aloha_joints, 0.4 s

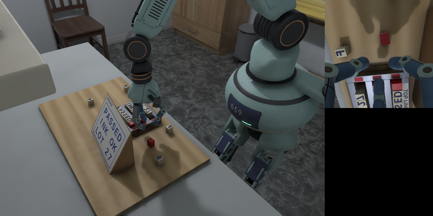R joints 18 28 116 17 32 5, 404 -103 877, 0 13 -99, 80 -60 -7, 35, tips 0 -25 146, 22 13 146, -22 13 146. Torso joints 281. Base. Camera 723 435 1429, -45 -64 -62, -82 58 0
[0.307, 0.493, 2.018, 0.304, 0.562, 0.081, 0.24, 0.000, -0.025, 0.146, 0.022, 0.013, 0.146, -0.022, 0.013, 0.146, 0.281, 0.000, 0.000, 0.000]

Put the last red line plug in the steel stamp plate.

[0.188, 0.486, 2.046, 0.119, 0.489, -0.248, 0.25, 0.000, -0.025, 0.146, 0.022, 0.013, 0.146, -0.021, 0.013, 0.146, 0.281, 0.000, 0.000, 0.000]
